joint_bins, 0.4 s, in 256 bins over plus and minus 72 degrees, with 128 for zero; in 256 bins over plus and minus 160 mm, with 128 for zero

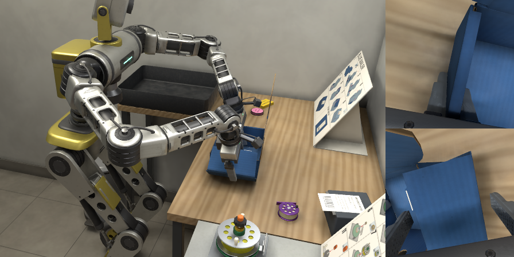R joints 71 43 -73 91 88 -71 45, 516 -139 84, 14 41 -90, -1 -91 -42, 108. L joints 82 30 -99 96 62 -71 73, 512 104 23, 35 1 -94, 0 -100 -1, 9. Torso joints 331. Base. Camera 625 -1218 775, -20 86 -47, 97 24 3

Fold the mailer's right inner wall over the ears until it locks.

128 122 127 130 121 130 137 250 128 128 128 128 128 128 128 21 128 128 128 128
